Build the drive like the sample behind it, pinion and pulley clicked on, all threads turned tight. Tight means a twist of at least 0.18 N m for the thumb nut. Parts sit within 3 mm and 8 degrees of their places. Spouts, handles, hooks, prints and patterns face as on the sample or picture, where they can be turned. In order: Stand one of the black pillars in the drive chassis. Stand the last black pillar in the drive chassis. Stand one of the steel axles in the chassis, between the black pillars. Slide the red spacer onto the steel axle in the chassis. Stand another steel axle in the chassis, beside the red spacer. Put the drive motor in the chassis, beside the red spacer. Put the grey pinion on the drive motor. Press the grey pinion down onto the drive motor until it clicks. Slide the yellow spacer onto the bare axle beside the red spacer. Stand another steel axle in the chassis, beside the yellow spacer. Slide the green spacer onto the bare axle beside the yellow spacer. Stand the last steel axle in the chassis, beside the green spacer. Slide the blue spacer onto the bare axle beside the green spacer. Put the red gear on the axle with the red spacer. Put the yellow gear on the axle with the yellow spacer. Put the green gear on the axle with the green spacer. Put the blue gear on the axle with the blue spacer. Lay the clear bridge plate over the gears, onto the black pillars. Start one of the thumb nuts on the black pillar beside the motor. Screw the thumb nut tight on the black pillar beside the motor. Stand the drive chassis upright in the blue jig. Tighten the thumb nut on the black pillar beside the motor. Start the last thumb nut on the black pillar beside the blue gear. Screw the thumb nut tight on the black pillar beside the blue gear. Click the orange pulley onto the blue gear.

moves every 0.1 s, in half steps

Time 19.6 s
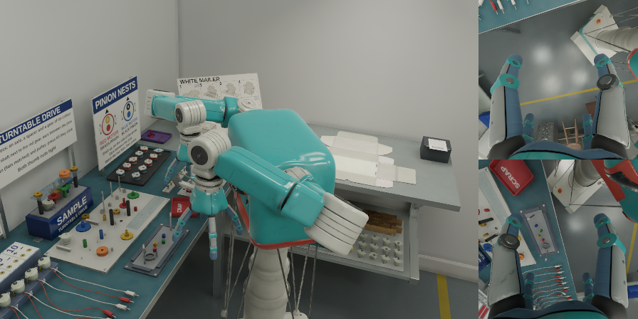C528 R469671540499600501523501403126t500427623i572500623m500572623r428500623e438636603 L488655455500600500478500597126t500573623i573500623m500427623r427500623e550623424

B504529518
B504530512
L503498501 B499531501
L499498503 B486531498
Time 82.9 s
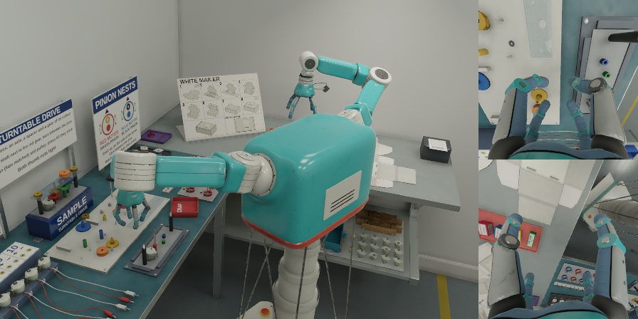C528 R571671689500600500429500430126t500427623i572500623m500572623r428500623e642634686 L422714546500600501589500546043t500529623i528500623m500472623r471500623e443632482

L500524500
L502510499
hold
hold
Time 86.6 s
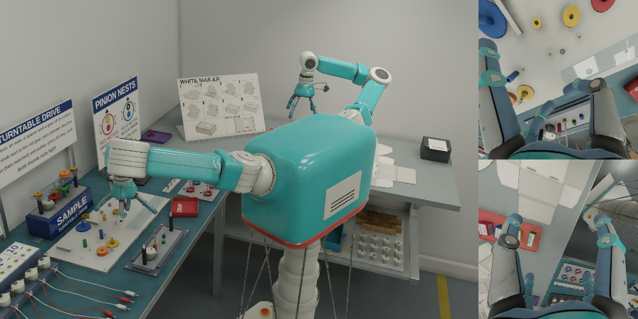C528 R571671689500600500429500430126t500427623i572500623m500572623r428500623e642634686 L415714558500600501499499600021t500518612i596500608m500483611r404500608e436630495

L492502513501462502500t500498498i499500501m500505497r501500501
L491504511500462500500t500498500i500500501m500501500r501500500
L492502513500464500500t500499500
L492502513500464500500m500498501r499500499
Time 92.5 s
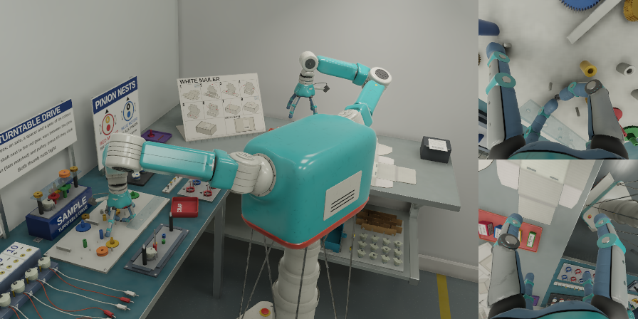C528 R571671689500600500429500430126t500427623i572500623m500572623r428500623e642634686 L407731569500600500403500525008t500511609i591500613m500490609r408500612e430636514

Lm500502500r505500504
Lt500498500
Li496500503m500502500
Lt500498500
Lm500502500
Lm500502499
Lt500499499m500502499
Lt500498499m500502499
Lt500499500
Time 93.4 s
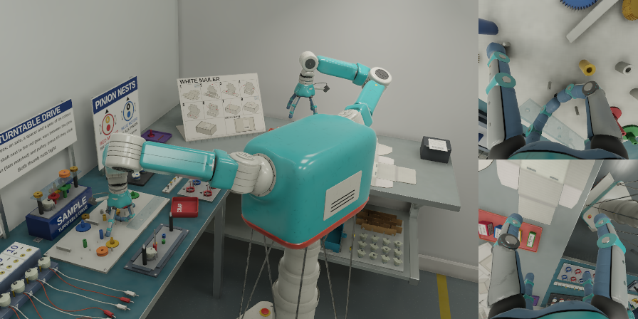C528 R571671689500600500429500430126t500427623i572500623m500572623r428500623e642634686 L407731570500600500403500525000t500507609i591500613m500495608r410500614e430636514

Lt500499500m500501500
Lt500499500m500501500
L502496499
L502486499
L502478499t500499500m500502500e503486498
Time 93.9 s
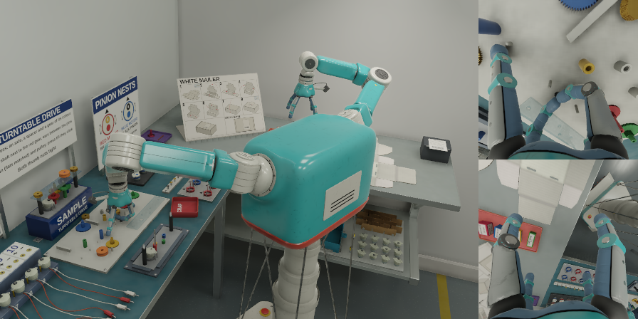C528 R571671689500600500429500430126t500427623i572500623m500572623r428500623e642634686 L407729570501600500403501525000t500507609i588500616m500495608r412500616e430636513

L502472499e503486498
L500470500e504488492
L500472500t500497502i509500492m500502503r491500492e504488492
L503472498502504499500m500502502
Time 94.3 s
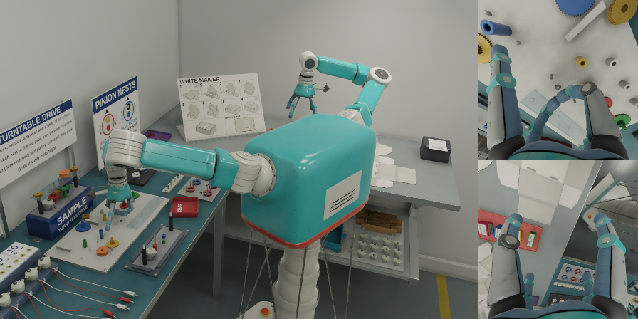C528 R571671689500600500429500430126t500427623i572500623m500572623r428500623e642634686 L407724570500600500403500525000t500506611i590500614m500495611r411500614e431633512

L505472494502506499500t500496501i508500493
L509474489500508500500t500497498i503500498m500504497r495500496
L511478485500510500500t500497497i497500502m500505496r498500498
L521478474500514500500t500497497i496500504m500505497r500500499
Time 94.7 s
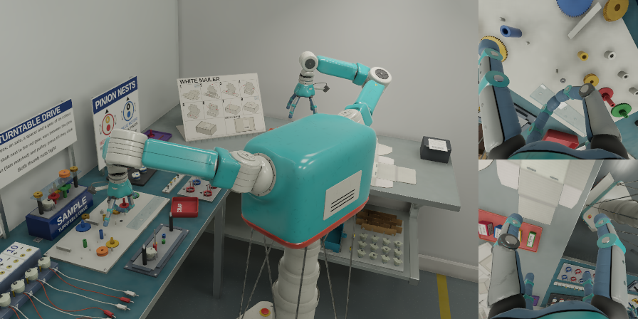C528 R571671689500600500429500430126t500427623i572500623m500572623r428500623e642634686 L409719567501600501405501532000t500505612i594500611m500495611r407500611e432631508

L530478460500520500500i495500504m500505497r502500501
L540478446500526500500i495500504r505500503
L549480437500532500500i497500502r503500503
L551480433500536500500t500498498i497500502
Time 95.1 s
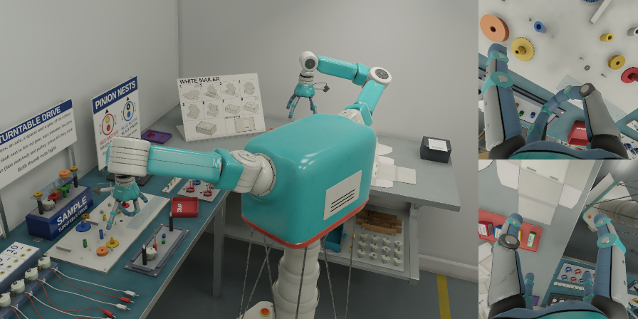C528 R571671689500600500429500430126t500427623i572500623m500572623r428500623e642634686 L418715555500600500414500551000t500505612i589500614m500496612r410500614e437629495

L551482433500538500500i498500502m500504497r503500502
L551482436500538500500i498500501r502500501
L551482436500538500500i498500501
L551482433499536498500t500498498i500500499r501500501
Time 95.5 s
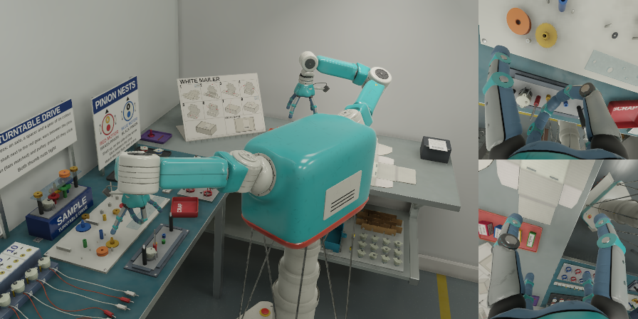C528 R571671689500600500429500430126t500427623i572500623m500572623r428500623e642634686 L429711541500600500432500573000t500506612i586500616m500496611r412500615e446631477

L552482430499536498500i499500500r501500501
L553490429500536500500m500503498e570530422
L553504429500534500500t500498498i500500501e575536426
L540524448502526499500
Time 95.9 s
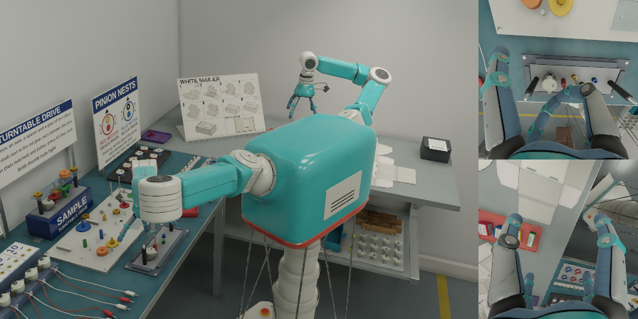C528 R572671689500600500429500430126t500427623i572500623m500572623r428500623e642634686 L439711526499600500452499588000t500506611i587500616m500496611r413500616e461637461

L521544474499516498500
L505542494i501500499
L500528500500502500500t500499498i503500498
L501514497
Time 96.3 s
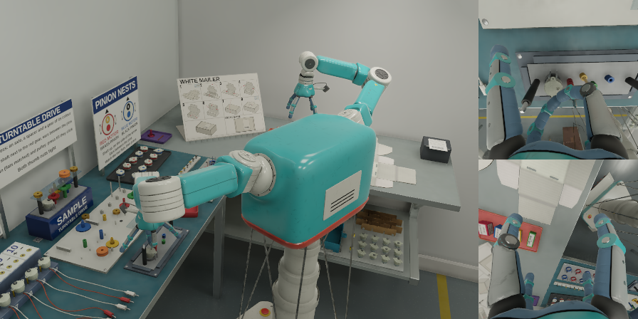C528 R571671689500600500429500430126t500427623i572500623m500572623r428500623e642634686 L441719524500600500457500590000t500506611i589500615m500496611r413500616e462637460

Li501500499m500502497
L500500500i501500499m500502498e495490506
Le495490506
Li499500501
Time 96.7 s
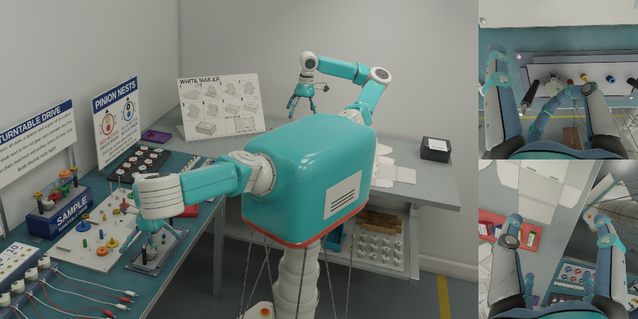C528 R571671689500600500429500430126t500427623i572500623m500572623r428500623e642634686 L441720524500600500457500590000t500506611i590500614m500496610r413500616e461635461

hold
Li498500501
Li501500499
hold
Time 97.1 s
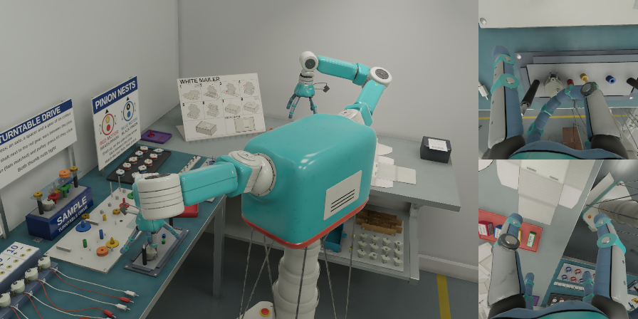C528 R571671689500600500429500430126t500427623i572500623m500572623r428500623e642634686 L441720524500600500456500590000t500506611i587500616m500496610r413500616e461635461

hold
L502484499
L498468501
L492448513500492500500t500502500m500498500r498500498
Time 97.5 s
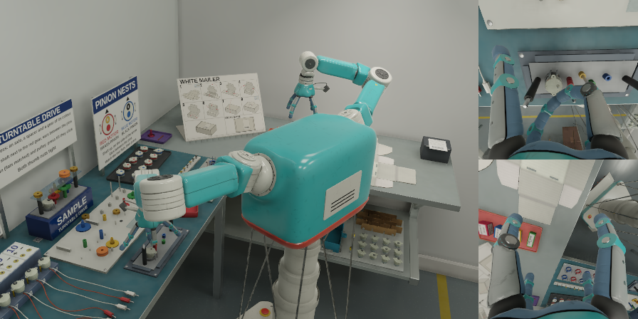C528 R571671689500600500429500430126t500427623i572500623m500572623r428500623e642634686 L440715524500600500456500590000t500506611i587500616m500496610r413500616e462636460

L481438525500482500500t500508501m500491501r494500495
L462458548500472500500t500512501i509500493m500486501r491500493
L449488567500466500500
L445506572499462498500t500505500r495500496
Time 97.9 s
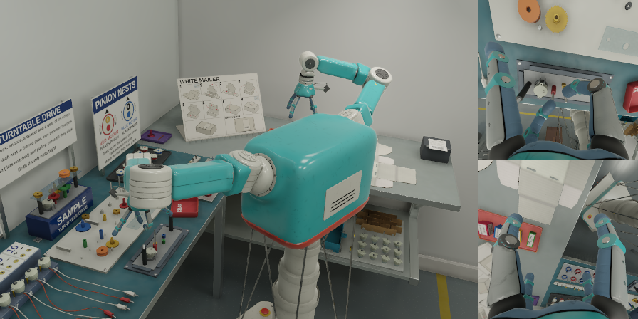C528 R571671689500600500429500430126t500427623i572500623m500572623r428500623e642634686 L432709536500600500438500578020t500518612i593500611m500484611r405500610e454633467

L449510567500460500500i503500497m500497500
L451510563501460502500t500499500i503500498
L451510563500462500500t500499500
L451510566500462500500i503500497m500501500e457490578
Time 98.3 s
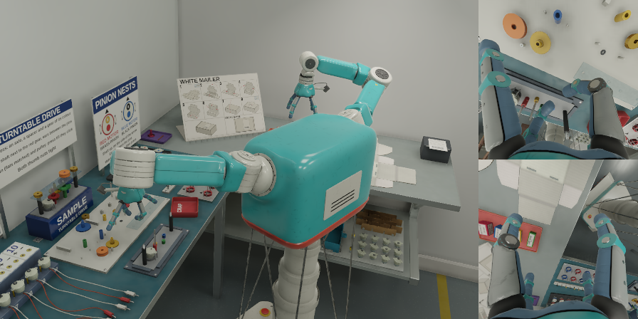C528 R571671689500600500429500430126t500427623i572500623m500572623r428500623e642634686 L421712550501600500418501557021t500517611i595500609m500483611r404500609e442630483

L449510567498462501500e461492580
L449510567499462503500t500499500i501500499e465498580
L451514563501464502500e470504576
L456522557501468502500
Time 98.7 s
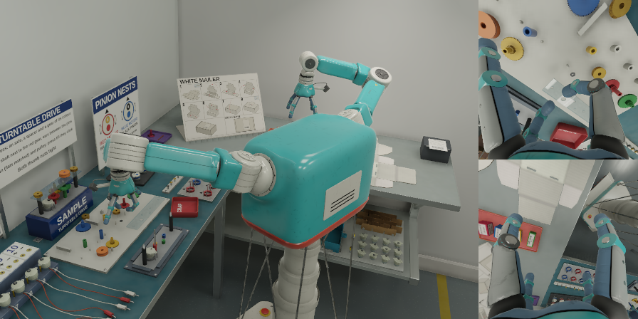C528 R571671689500600500429500430126t500427623i572500623m500572623r428500623e642634686 L411715564500600500405500532020t500516611i596500608m500483611r404500609e434630501

L466528543500476500500
L481526525500486500500
L493518507501492502500
L502508499
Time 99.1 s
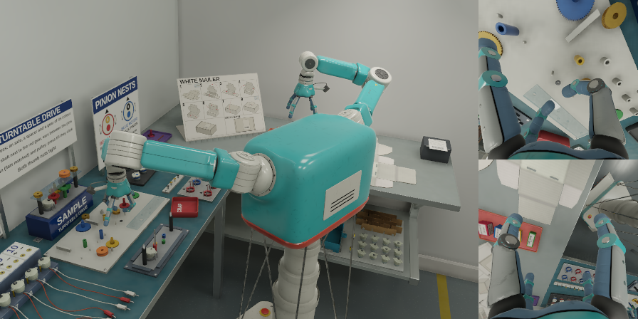C528 R571671689500600500429500430126t500427623i572500623m500572623r428500623e642634686 L407720569500600500403500522020t500516611i596500608m500483611r404500609e431633509

L502502499
hold
hold
hold
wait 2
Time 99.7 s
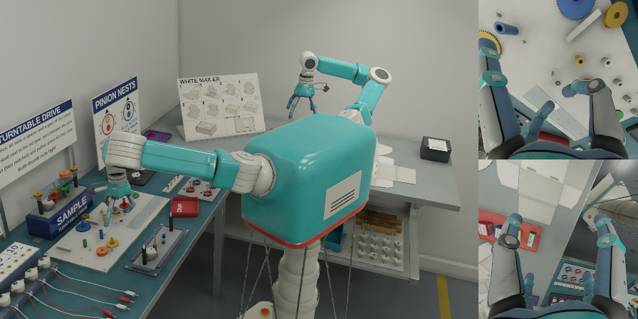C528 R571671689500600500429500430126t500427623i572500623m500572623r428500623e642634686 L407721569500600500403500522020t500516611i596500608m500483611r404500609e431633510

L502510499
L501522497
L501528497500502500500
L502528499
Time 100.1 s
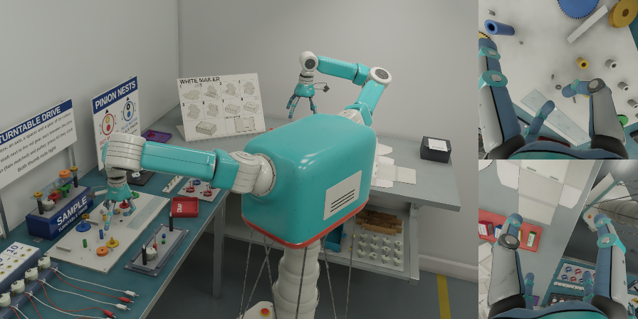C528 R571671689500600500429500430126t500427623i572500623m500572623r428500623e642634686 L407725569500600500403500523020t500516611i596500608m500483611r404500609e431635510

L502524499
L502520499
L500516500
L500514500
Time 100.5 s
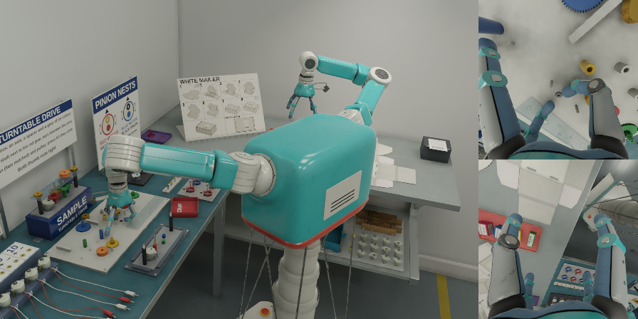C528 R571671689500600500429500430126t500427623i572500623m500572623r428500623e642634686 L407730569500600500403500523020t500516611i596500608m500483611r404500609e430637512

hold
hold
Lt500498500m500503500
Lt500498499i499500501m500503499r501500501
Lt500497498i495500504m500505497r505500504
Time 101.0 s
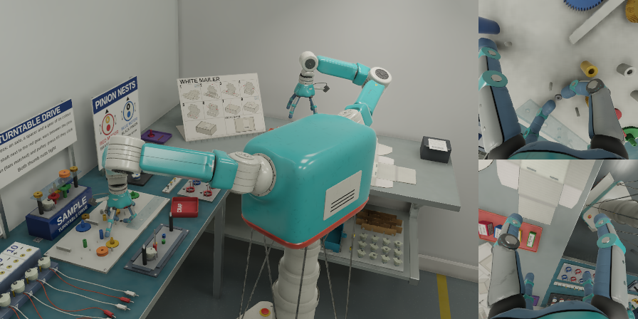C528 R571671689500600500429500430126t500427623i572500623m500572623r428500623e642634686 L407731569500600500403500523015t500514611i596500608m500486610r404500609e430638512

Lt500497498m500505497
Li495500504r505500504
Li495500504r505500504
Lt500502502i504500497m500497503r496500497
Lt500499502m500500503
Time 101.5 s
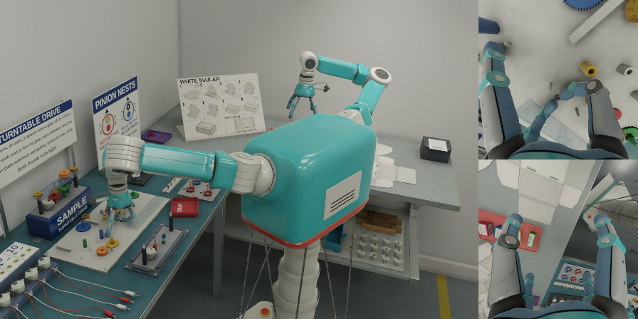C528 R571671689500600500429500430126t500427623i572500623m500572623r428500623e642634686 L407731569500600501403500523010t500512609i592500612m500489608r407500612e430637512

Lt500497502i504500497m500502503
Lt500496501r499500499
Lt500496500m500504500
Lt500500499m500501500
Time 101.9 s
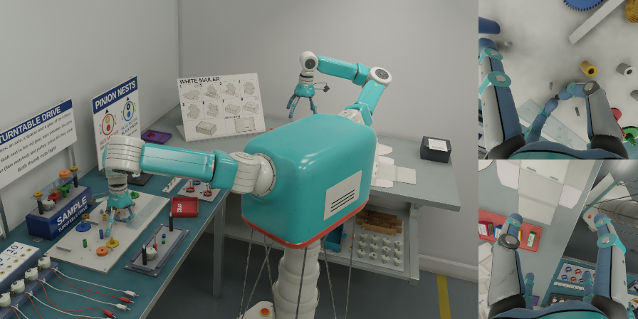C528 R571671689500600500429500430126t500427623i572500623m500572623r428500623e642634686 L407731569500600500403500523006t500510611i596500608m500490611r404500609e430637512

Lt500498498i499500501m500504497r501500501
Lt500497498i496500504m500506496r505500504
Li494500505
Li494500505r505500504
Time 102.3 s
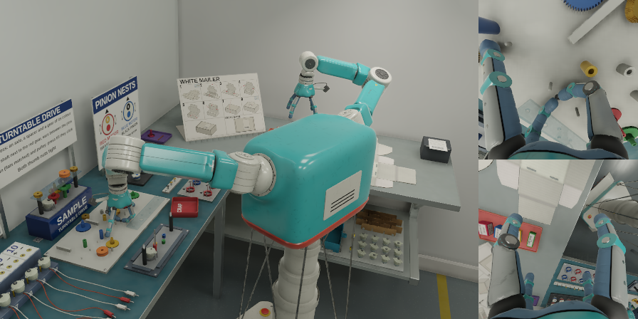C528 R571671689500600500429500430126t500427623i572500623m500572623r428500623e642634686 L407731569500600500403500523006t500510611i593500611m500491611r407500612e430637512

Li495500504r505500504
Lt500497498i495500504r505500504
hold
L501492497r505500504
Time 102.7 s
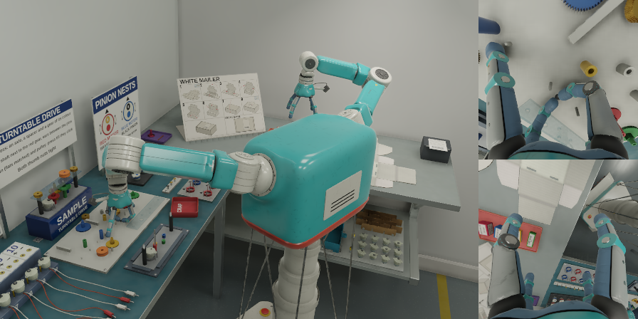C528 R571671689500600500429500430126t500427623i572500623m500572623r428500623e642634686 L407731569500600501403500523006t500510611i591500613m500491611r409500613e430637512

L501484497
L502476499
L501472502
L500470500
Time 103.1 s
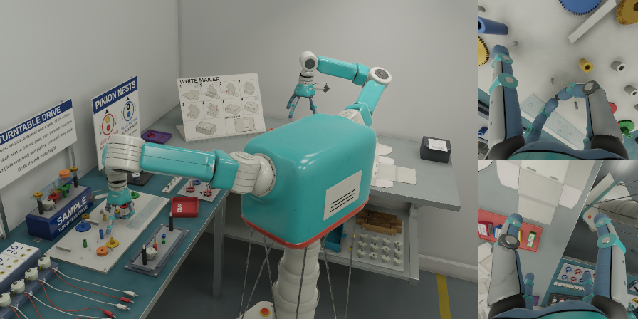C528 R571671689500600500429500430126t500427623i572500623m500572623r428500623e642634686 L407727569500600500403500523006t500510611i587500616m500491611r413500616e430636511

L502470499500502500500
L504472495500504500500
L507474493500508500500
L509476489500508500500
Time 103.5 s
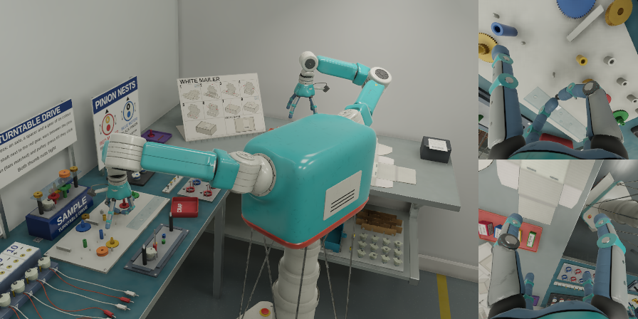C528 R571671689500600500429500430126t500427623i572500623m500572623r428500623e642634686 L408721569500600500404500527006t500510611i587500616m500491611r414500617e431633508

L512480482500510500500
L521480471500514500500e513482469
L530478460500520500500e517484454
L541480447500528500500e523490438
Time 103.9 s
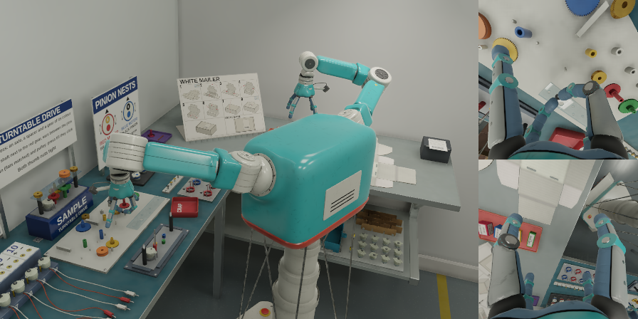C528 R571671689500600500429500430126t500427623i572500623m500572623r428500623e642634686 L412717563500600500407500537006t500510611i587500616m500491611r414500617e434630501

L548484435499534498500
L551486433499536498500
L551486436500536500500
L549486437500536500500
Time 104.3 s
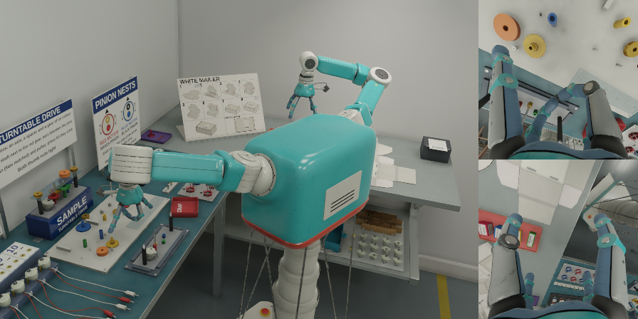C528 R571671689500600500429500430126t500427623i572500623m500572623r428500623e642634686 L422714549500600500419500559006t500510611i587500616m500491611r414500617e441630485

L547486438500536500500
L548486435499536498500
L551488433499536498500
L552492430502534499500
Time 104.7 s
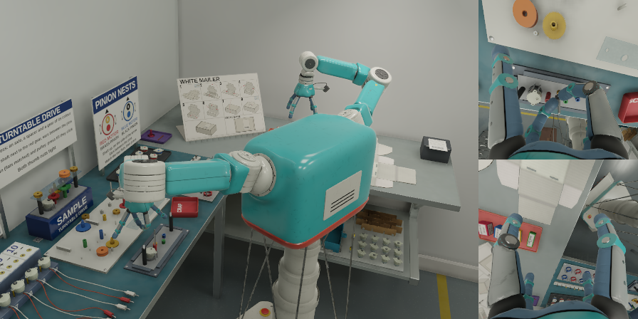C528 R571671689500600500429500430126t500427623i572500623m500572623r428500623e642634686 L432712535500600500438500579006t500510611i587500616m500491611r414500617e452633470

L549500434500532500500e568520434
L538518452500526500500e547518458
L522534472499518498500
L508534487499508498500
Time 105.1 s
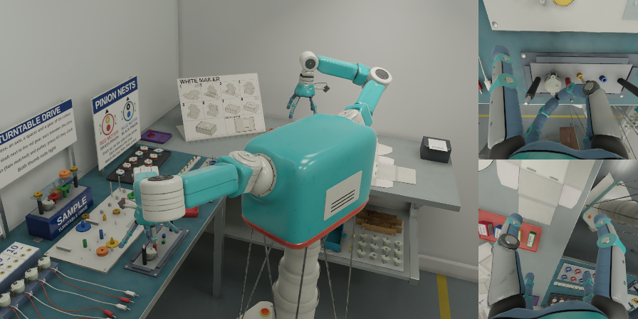C528 R572671689500600500429500430126t500427623i572500623m500572623r428500623e642634686 L440716524500600500454500589006t500510611i587500616m500491611r414500617e462636460

L502522496500502500500
L500510500
hold
L500500500
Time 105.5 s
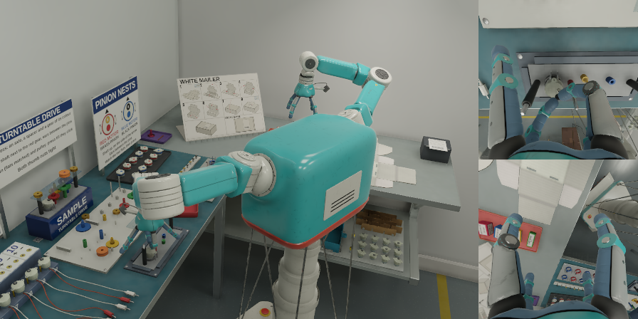C528 R571671689500600500429500430126t500427623i572500623m500572623r428500623e642634686 L440719524500600500455500589006t500510611i587500616m500491611r414500617e461636461

hold
hold
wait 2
L502500499500504500500
L502504499500508500500
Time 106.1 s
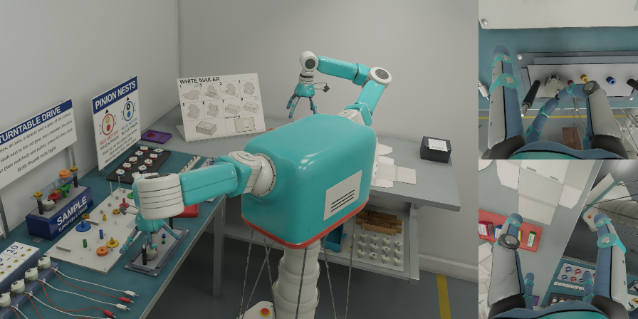C528 R571671689500600500429500430126t500427623i572500623m500572623r428500623e642634686 L440720524500600500457500590006t500510611i587500616m500491611r414500617e461635461

L502506499500512500500
L499506498500512500500
L499504498500510500500
L502504499500508500500
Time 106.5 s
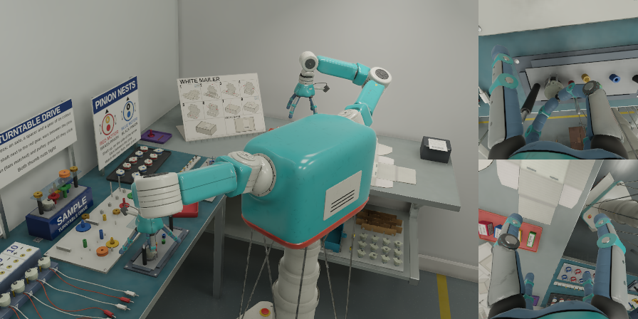C528 R571671689500600500429500430126t500427623i572500623m500572623r428500623e642634686 L440721524500600500464500593006t500510611i587500616m500491611r414500617e460635462

L502502499
L500502500500502500500
L500502500
L500502500
